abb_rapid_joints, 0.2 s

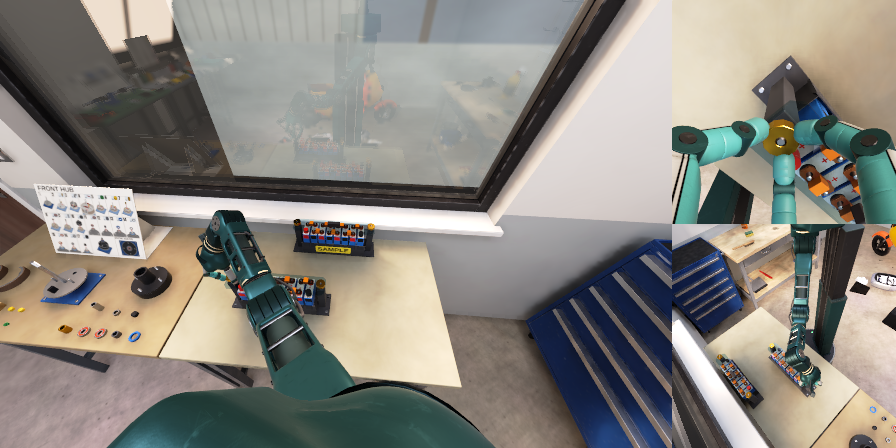R joints -69 49 59 37 -91 116, 223 549 1005, 0 0 -100, 75 -66 0, 22, tips 0 -22 151, 15 9 150, -16 9 150. Torso joints 754. Base. Head 34 46. Camera 98 44 1651, 57 39 -72, 56 -83 0
MoveAbsJ [-68.8,48.8,58.9,37.0,-91.4,116.2], vmax, fine, tool0;
g_MoveTo 22.0;
Set_thumb [0.0,-22.2,150.7];
Set_index [15.3,8.8,149.7];
Set_middle [-15.6,9.0,150.1];
Set_torso [754.5];
Set_base [0.0,0.0,0.0];
Set_head [34.3,45.9];

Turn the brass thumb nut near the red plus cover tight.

MoveAbsJ [-69.4,46.3,63.8,33.2,-87.1,126.7], vmax, fine, tool0;
g_MoveTo 6.9;
Set_thumb [0.0,2.3,137.6];
Set_index [-10.1,-6.4,131.6];
Set_middle [11.6,-6.6,130.4];
Set_base [-0.1,0.0,0.0];
